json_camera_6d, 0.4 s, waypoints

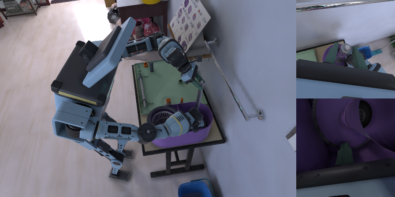R 294 210 1295, 15 54 83, 98 -22 -4, 0. L 279 -72 1045, 70 61 36, -35 74 -58, 37. Base. Camera 1959, -7 -63 -77
{"right": {"position": [0.294, 0.210, 1.295], "rotation": [-0.161, -0.816, 0.555, 0.975, -0.218, -0.036], "gripper": 0.000}, "left": {"position": [0.279, -0.072, 1.045], "rotation": [0.620, -0.283, -0.732, -0.347, 0.737, -0.580], "gripper": 0.037}, "base": [0.000, 0.000, 0.000]}

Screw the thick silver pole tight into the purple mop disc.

{"right": {"position": [0.294, 0.211, 1.296], "rotation": [-0.162, -0.816, 0.555, 0.975, -0.217, -0.036], "gripper": 0.000}, "left": {"position": [0.280, -0.071, 1.045], "rotation": [0.590, -0.712, -0.379, 0.437, 0.677, -0.592], "gripper": 0.037}, "base": [0.000, 0.000, 0.000]}
